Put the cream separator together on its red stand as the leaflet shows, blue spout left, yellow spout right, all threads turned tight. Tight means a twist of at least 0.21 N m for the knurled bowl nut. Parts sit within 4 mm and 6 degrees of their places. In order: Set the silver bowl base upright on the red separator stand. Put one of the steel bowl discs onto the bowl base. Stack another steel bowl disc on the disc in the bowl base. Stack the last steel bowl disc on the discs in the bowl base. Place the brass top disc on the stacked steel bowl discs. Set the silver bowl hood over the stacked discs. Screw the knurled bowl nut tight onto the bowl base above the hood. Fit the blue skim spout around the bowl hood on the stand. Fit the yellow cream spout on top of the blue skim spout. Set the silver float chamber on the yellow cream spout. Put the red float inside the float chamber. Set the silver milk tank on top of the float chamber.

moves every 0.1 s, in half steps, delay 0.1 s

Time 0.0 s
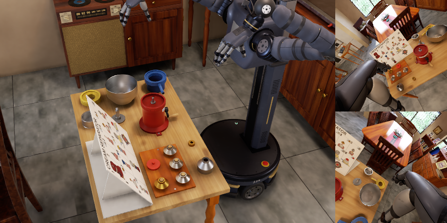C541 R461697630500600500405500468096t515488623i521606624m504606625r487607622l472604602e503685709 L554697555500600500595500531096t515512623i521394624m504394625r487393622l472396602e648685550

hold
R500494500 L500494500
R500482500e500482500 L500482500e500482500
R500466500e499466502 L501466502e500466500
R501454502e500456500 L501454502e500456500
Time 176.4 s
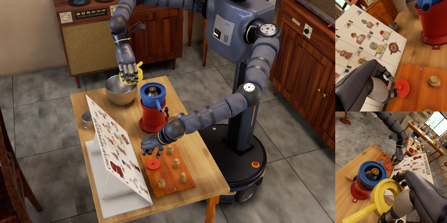C541 R457742592505600502534500406096t514489623i523601624m503604623r485596622l466610598e456697691 L479785512500600500590500457011t515471624i515435625m506456574r490460566l479461559e571722528

R567508465502446499500e511512432
R562508469500450500500e513504433
R556508472499456498500
R542508479501468498500
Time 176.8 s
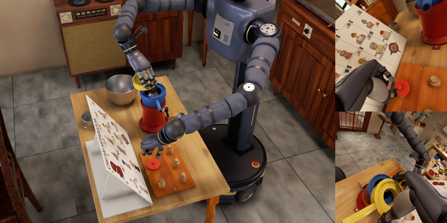C541 R471744585505600505568500427096t514489623i523601624m503604623r485597622l466610598e458700676 L479785512500600500590500457011t515471624i515435625m506456574r490460566l479461559e571722529

R525506486502480499500
R513502494500490500500
hold
hold
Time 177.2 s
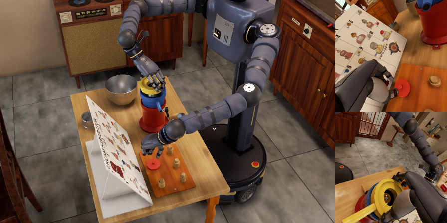C541 R478745581505600506580500440096t514489623i523601624m503604623r485597622l466611598e460702668 L479785512500600500590500457011t515471624i515435625m506456574r490460566l479461559e571722528

R502500501500496500500
R502502501502494501500
R504502501502494501500
R504502501502494499500
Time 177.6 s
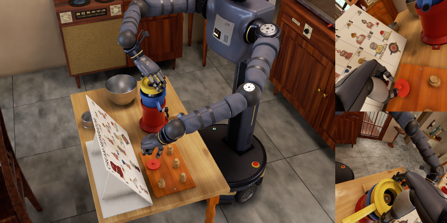C541 R478745581504600507582501443096t514489623i523601624m503604623r485597622l466611598e461702667 L479785512500600500590500457011t515471624i515435625m506456574r490460566l479461559e571722528

R502506501
R501512502
R500514500
R500514500
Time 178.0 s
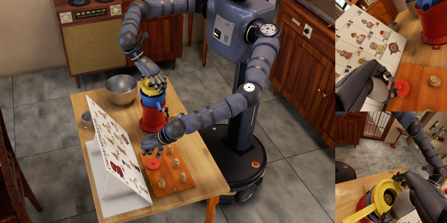C541 R479747582504600508583501445096t514489623i523601624m503604623r485597622l466611598e461703666 L479785512500600500590500457011t515471624i515435625m506456574r490460566l479461559e571722528

R499508496
R496504495
R497502497497500503500
R500504500495500506500
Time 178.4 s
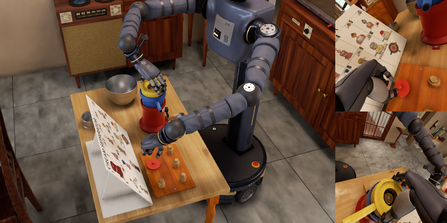C541 R479749581504600508583501445096t514489623i523601624m503604623r485597622l466611598e461704665 L479785512500600500590500457011t515471624i515435625m506456574r490460566l479461559e571722528

R503504503492500507500
R504504507491500505500
R502506506495500504500
R501506502
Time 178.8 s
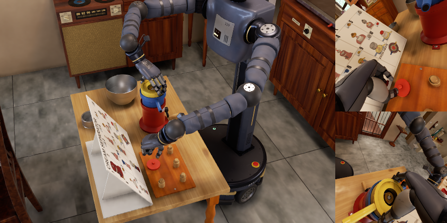C541 R479750581500600503583501445096t514489623i523601624m503604623r485596622l466611598e460705669 L479785512500600500590500457011t515471624i515435625m506456574r490460566l479461559e571722528

hold
R500500500
hold
hold
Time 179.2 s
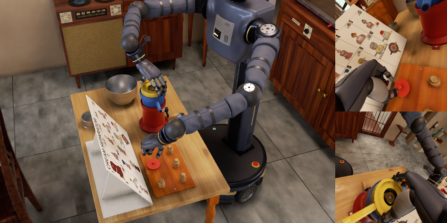C541 R479751581499600502583502445096t514489623i523601624m503604623r485596622l466611598e460705669 L479785512500600500590500457011t515471624i515435625m506456574r490460566l479461559e571722528

hold
R500500500
Rt499508502i500497501m500497500r501497500
Rt499500500i500500501m500500501r500500501l500501500
Rt500499500i500502500m500502500r500502500l500501499
Rt500498500i500502500m500503500r500503500l500503498
Rt500498499i500503499m500504499r500504500l500504497
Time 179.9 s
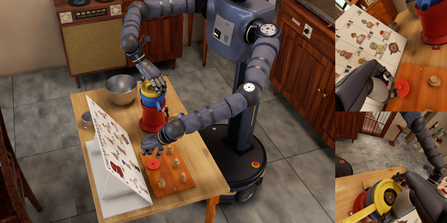C541 R479751581500600502583501445096t513486622i523603624m503605623r485598622l466612597e460705669 L479785512500600500590500457011t515471624i515435625m506456574r490460566l479461559e571722528

Rt501495497i500508497m500506499r500510499l502505495
Rt501489494i499514493m501512495r501518493l503508492
R500500500t503484491i499520488m501516490r502519490l502511488
Rt502482487i499519486m501517488r502518487
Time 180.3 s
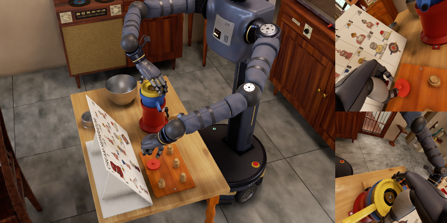C541 R479751581499600502583502445096t514481620i523611621m503612622r485609620l468617593e460705669 L479785512500600500590500457011t515471624i515435625m506456574r490460566l479461559e571722528

Rm500512490r502511491l500504494
Ri499505494m500507494r501509493l501501498
Rr500506495
Rr500504497l500501498
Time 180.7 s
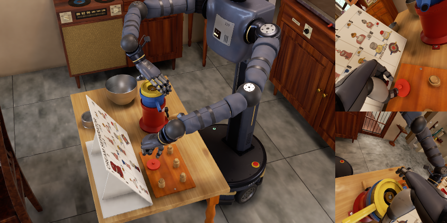C541 R479751581499600502583502445096t516463608i522630607m504629609r487627607l469624585e460705669 L479785512500600500590500457011t515471624i515435625m506456574r490460566l479461559e571722528

Rt497501499
Rt499500499
hold
R500492500
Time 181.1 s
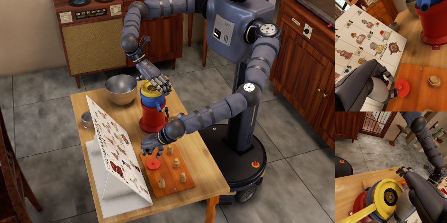C541 R479751581499600502583502445096t514464607i521629606m504631608r487631605l470623586e460705669 L479785512500600500590500457011t515471624i515435625m506456574r490460566l479461559e571722528

R500480500
R496466501500508500500e498478507
R485452500500520500500e496466516
R463458503498534501500e492470530
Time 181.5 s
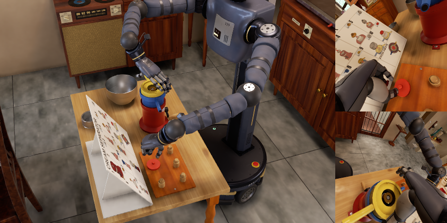C541 R478747581500600502582502443096t515463606i521629606m504631608r487631605l470623586e460703669 L479785512500600500590500457011t515471624i515435625m506456574r490460566l479461559e571722529

R439486504498544501500e490490536
R421512503499550498500e491498532
R417530502499552498500
R421534501498552501500
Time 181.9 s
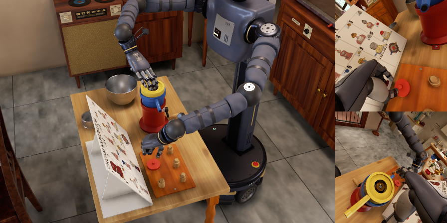C541 R466743582501600502560501420096t515463606i521630606m504631608r487631605l470623586e458699676 L479785512500600500590500457011t515471624i515435625m506456574r490460566l479461559e571722529

R425540502501552502500
R428542503501552502500
R428544503499552502500e498500513
R428546503499552502500e499498509
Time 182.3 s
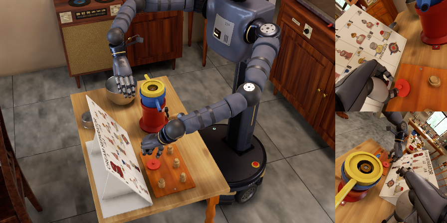C541 R449752582501600501523501403096t515463606i521630606m504631608r487631605l470623586e457701681 L479785512500600500590500457011t515471624i515435625m506456574r490460566l479461559e571722528

R428544503498552501500e499502502
R430546503498552501500
R432550502501552502500
R431550500501552502500
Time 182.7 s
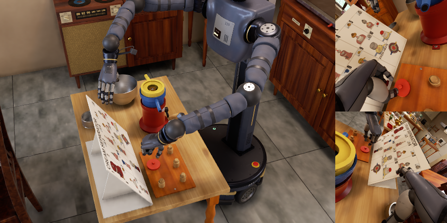C541 R433762583501600500483500401096t515463606i521630606m504631608r487631605l470623586e457701682 L479785512500600500590500457011t515471624i515435625m506456574r490460566l479461559e571722529

R431550500501552502500
R434552502501552502500
R434552502499554502500e511512455
R437548500499550502500
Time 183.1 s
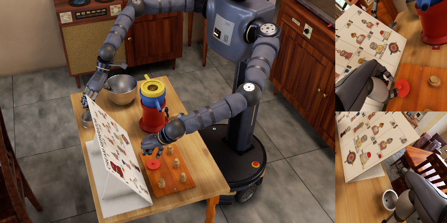C541 R417774583501600500446501416096t515463606i521630606m504631608r487631605l470623586e458704675 L479785512500600500590500457011t515471624i515435625m506456574r490460566l479461559e571722529

R443542499501544502500
R456536501502534501500
R473524500501522502500
R487512500501512502500
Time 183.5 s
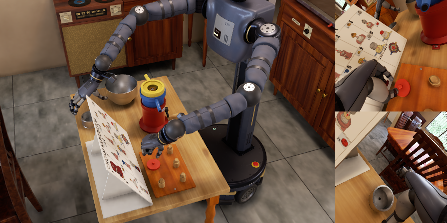C541 R404783583500600500421500439096t515463606i521630606m504631608r487631605l470623586e462710665 L479785512500600500590500457011t515471624i515435625m506456574r490460566l479461559e571722528

hold
R500500500500502500500
hold
hold
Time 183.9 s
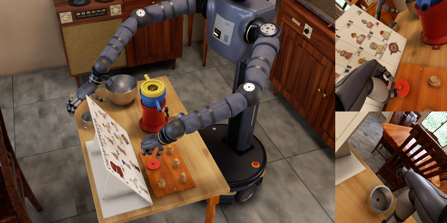C541 R403785583500600500417500444096t515463606i521630606m504631608r487631605l470623586e463711663 L479785512500600500590500457011t515471624i515435625m506456574r490460566l479461559e571722529

Rt500501501i500499502
Rt500505505i501494507m501496503r500491505l499501498
Rt501512511i502486513m502489510r500456510l501481514
Rt501519514i502480514m502486512r501419488l505441516
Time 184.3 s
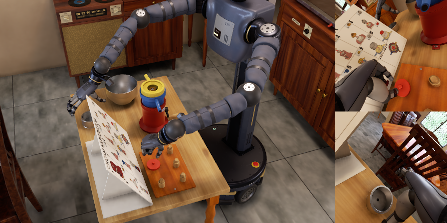C541 R403785583500600500417500444096t515466609i522627611m504629610r487625608l470622587e463711663 L479785512500600500590500457011t515471624i515435625m506456574r490460566l479461559e571722529

Rt500519512i502482511m502484512r502424465l509420489
Rm501485509r504456456l507439460
Rl505474459
Ri500498501l501496482
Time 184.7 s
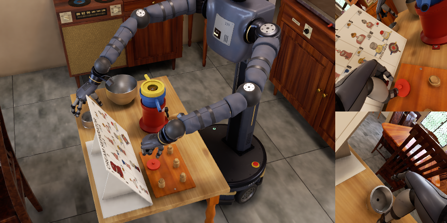C541 R403785583500600500417500444096t515486623i524607624m506610624r490541575l478539572e463711663 L479785512500600500590500457011t515471624i515435625m506456574r490460566l479461559e571722529

Rr500500494l501500493
R500508500t500502501i500498501m500497500r500500498l501500498
R500520500m500498500r500500498
R500534500r500500499l500500499
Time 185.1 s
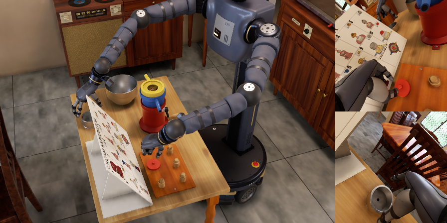C541 R403786583500600500417500444096t515488623i524605624m506605625r490540568l479539561e463712662 L479785512500600500590500457011t515471624i515435625m506456574r490460566l479461559e571722529

R498544499
R499546498
R500538500
R500524500
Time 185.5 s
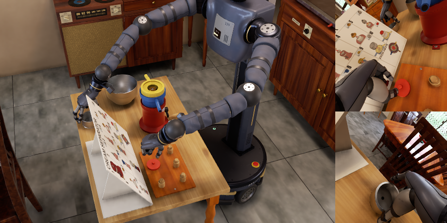C541 R402795583500600500417500444096t515489624i524605625m506605625r490540567l479539560e465719660 L479785512500600500590500457011t515471624i515435625m506456574r490460566l479461559e571722529

R502510499
hold
hold
hold
Rt500510501i500491501m500492500
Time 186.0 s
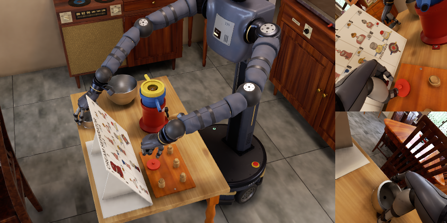C541 R403798583500600500417500444096t515489624i524605625m506605625r490540567l479539560e466721658 L479785512500600500590500457011t515471624i515435625m506456574r490460566l479461559e571722529

Rt500513501i500487501m500488500
Rt500512501i500488500m500488500
Rt500501501i500502500m500501500
Rt500506503i499500501m500500501r500500498l500501498
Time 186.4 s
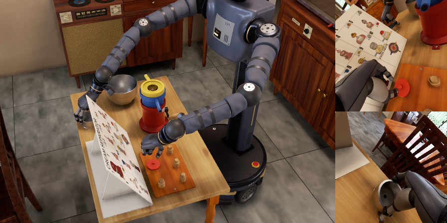C541 R403797583500600500417500444086t515495623i524596625m506596625r490540567l479539560e466721658 L479785512500600500590500457011t515471624i515435625m506456574r490460566l479461559e571722529

Rt500507502i499498501m500499500r500500497l501500497
Rt500508501i499495501m500495500r500500497l501500497
Rt500507501i500495501r500500497l501500497
Rt500508501i500494501m500495500r500500497
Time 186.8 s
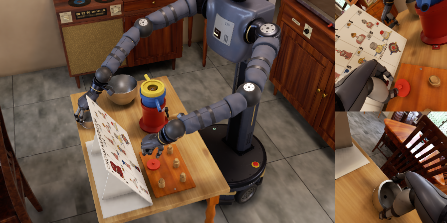C541 R403797583500600500417500444080t515501626i523596626m506596626r490540564l479539557e466721658 L479785512500600500590500457011t515471624i515435625m506456574r490460566l479461559e571722529

Rt500510501m500495500r500500497l500501498
Rt500511501i500494501m500494500l500501498
Rt500512501i500493501r500501498
R500492500t501513501m500493500r500501498l500501498
R500478500t501514501i499492501r500501498
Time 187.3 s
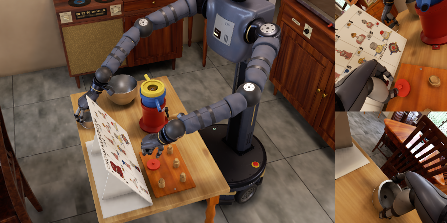C541 R403797583500600500417500444078t515502626i524595626m506595626r490540560l479540554e466721658 L479785512500600500590500457011t515471624i515435625m506456574r490460566l479461559e571722529

R502454501t501515501i499491501m500492500r500501498l500501498
R511426501t501517500m500491499e478436524
R523406499501500498500
R539394498i499491500r500501499
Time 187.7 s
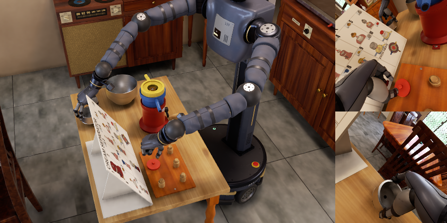C541 R403788583500600500417500444078t515502626i524595626m506595626r490541558l478541552e463713662 L479785512500600500590500457011t515471624i515435625m506456574r490460566l479461559e571722529

R554394498501500498500
R566400497e495418533
R579408497501500498500m500492500r499501499l500500499e503418522
R587414496503500497500
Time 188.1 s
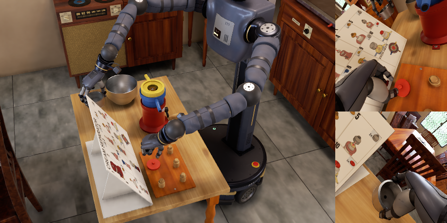C541 R415765582501600500417501444077t515502626i524594626m506594625r490542557l478542552e460695670 L479785512500600500590500457011t515471624i515435625m506456574r490460566l479461559e570722529

R595422496
R601432494501498498500
R603438496
R607444494503500495500e520448496
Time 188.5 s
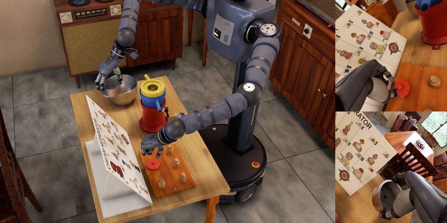C541 R435748582502600501417502444077t515502626i524594626m506594625r490543556l478542551e462681674 L479785512500600500590500457011t515471624i515435625m506456574r490460566l479461559e571722529

R613454493e525450486
R617462493e526456482
R613474495e525466478
R603488494501500498500e523474472
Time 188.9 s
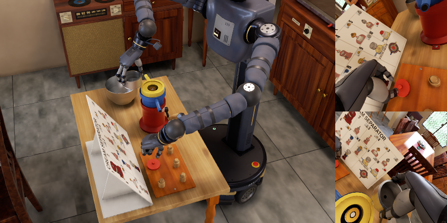C541 R460738581503600502417504444077t515502626i524594626m506594625r490543556l478542551e467670672 L479785512500600500590500457011t515471624i515435625m506456574r490460566l479461559e571722529

R579504497e517486474
R545516497
R518518499
R504508501501498498500
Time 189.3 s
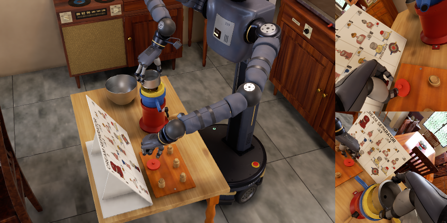C541 R477738580504600503417505444077t516502626i524594626m506594625r490543556l478542551e471666667 L479785512500600500590500457011t515471624i515435625m506456574r490460566l479461559e571722529

Rt499517500
hold
R500500500
R502502499
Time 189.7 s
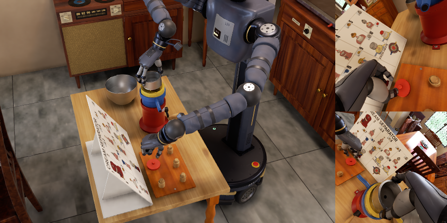C541 R478739580505600503418506443077t515502626i524594626m506594625r490543556l478542551e471667667 L479785512500600500590500457011t515471624i515435625m506456574r490460566l479461559e571722529

R502506501
R503510503501500502500
R503512503
R502510499
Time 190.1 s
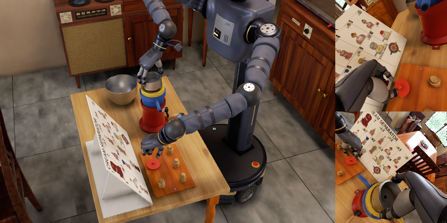C541 R478740580505600504418506443077t514502625i524594626m506594625r490543556l478542551e470667666 L479785512500600500590500457011t515471624i515435625m506456574r490460566l479461559e571722529

R498504499t501517501m500491500
R498502499498500501500
R500502500497500503500
R503502503495500506500
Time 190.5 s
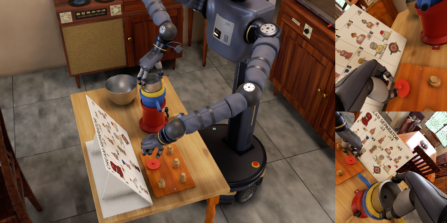C541 R478742580504600503418505443077t514502626i524594626m506594625r490543556l478542551e470668666 L479785512500600500590500457011t515471624i515435625m506456574r490460566l479461559e571722529

R505502503496500507500
R503506503495500506500
R502506501
R500506500
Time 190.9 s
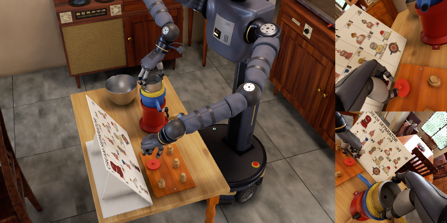C541 R478743580500600500418500443077t515502626i524594626m506594625r490543556l478542551e470668666 L479785512500600500590500457011t515471624i515435625m506456574r490460566l479461559e571722529

hold
hold
hold
Rt501509501i500496501m500496500 L500500500500496500500
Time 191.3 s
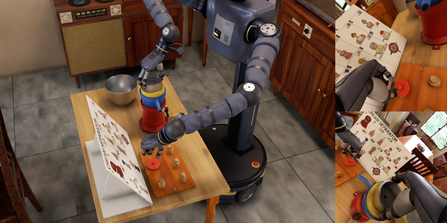C541 R478744580500600499418499443077t515502626i524594626m506594625r490543556l478542551e470668666 L479785512500600500590500457011t515471624i515435625m506456574r490460566l479461559e571722529

Rt500501500i500499500m500499500 L500500500500488500500
Rt500499500i500501500m500502500 L500500500500478500500
R500498500t500498500i500503500m500503500 L501498502500470500500
R500488500t500497500i500504500m500504500 L500498500500468500500
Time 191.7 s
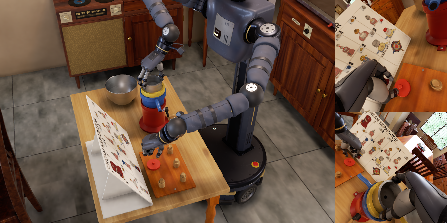C541 R478744580500600499418499443081t515500625i524595626m506596625r490543556l478542551e470668666 L479785512501600500595500468011t515471624i515435625m506456574r490460566l479461559e573722527

R501476502t500494499i500505500m500507500r500499502l500499501 L500500500500468500500
R501472502t500493499i500505500r500498504l501497503e510480505 L501500502500476500500
R500474500r500499503l501498505e509482503 L501498502500486500500
R500484500t500496499r500499506 L502498499500492500500
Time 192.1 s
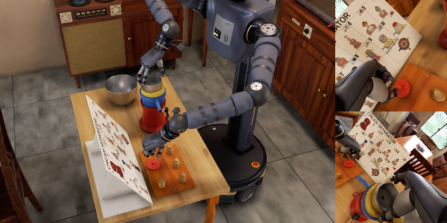C541 R478739580500600499418499443094t515493625i524602625m506603625r490541559l478539553e471666667 L479785513501600500599499488011t515471624i515435625m506456574r490460566l479461559e577719526

R500494500 L500500500
Rr500499505l500501503
Rr500500502
Rr500500502l500500502 L500502500
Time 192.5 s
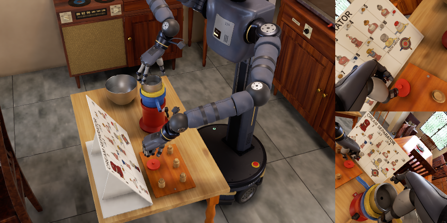C541 R478737580500600499418499443096t515491624i524603625m506603625r490540565l478540557e472665667 L479785512500600500600500491011t515471624i515435625m506456574r490460566l479461559e578719525

L500510500
Rl501500501 L500522500
Rl501500501 L498536501
L498542501
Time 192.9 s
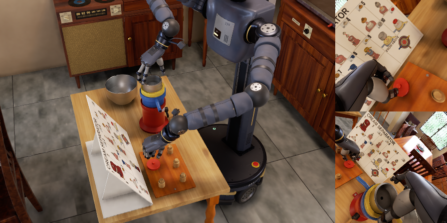C541 R479737580500600499418499443096t515491624i524603625m506603625r490540566l479540559e472665667 L479789512501600500600499491011t515471624i515435625m506456574r490460566l479461559e577720526

L500538500e494512506
L500528500
L500514500
hold
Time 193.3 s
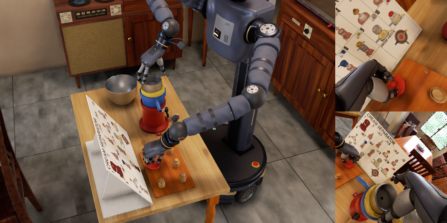C541 R478738580500600499418499443096t515491624i524603625m506603625r490540566l479540559e472665667 L479796512501600500600499491011t515471624i515435625m506456574r490460566l479461559e575724527

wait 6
Ri500501500
Rt500499500i499501500m500501500r500499505l500499501
Rt500498499i498502499m499502500r499501525l501497514
Rt500498499i498503499m498503500r497527550l499509538
Rt500498500i498503499r497553550l495541547
